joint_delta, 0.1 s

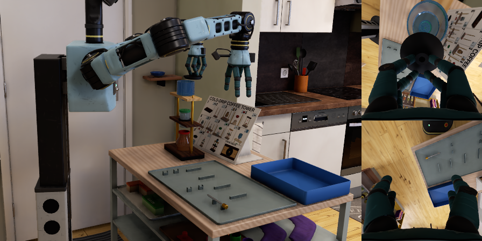R joints 122 40 -109 80 113 -97 -53, 525 -231 1282, 0 0 -100, 0 100 0, 112, tips 19 -66 131, 19 66 131, -19 66 131, -19 -66 131. L joints 100 59 -80 66 -92 109 46, 524 449 1253, 0 -1 -100, 77 63 -1, 21, tips 19 19 131, 19 -18 131, -19 -14 130, -19 12 130. Torso joints 854. Base. Camera 98 -1595 1509, 17 96 -23, 99 -17 3

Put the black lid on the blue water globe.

Rt500500500i500500500m500500500r500500500 L503498498456481494509485t500498499i500504499m500498500r500500500 B500500500
